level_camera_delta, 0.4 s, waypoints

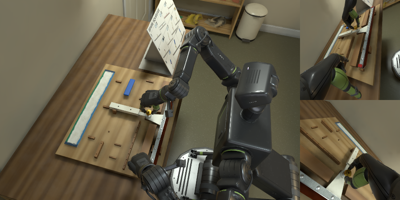R 27 872 603, 0 99 10, -98 -2 18, 10, tips 15 30 124, 16 64 125, 7 45 63, -10 43 55, -22 42 51. L 9 877 333, 0 100 -1, 44 0 -90, 72, tips 15 12 123, 15 -106 124, 7 -44 74, -10 -40 66, -22 -39 59. Base. Camera 945, 3 79 61, 100 -4 0

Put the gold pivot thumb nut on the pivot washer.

R500510500500500500490t501511497i501489497m500500500r500499500l501499501 L500501500500500500499t500499500i500500500m500500499r500500500l500500500 B500500500
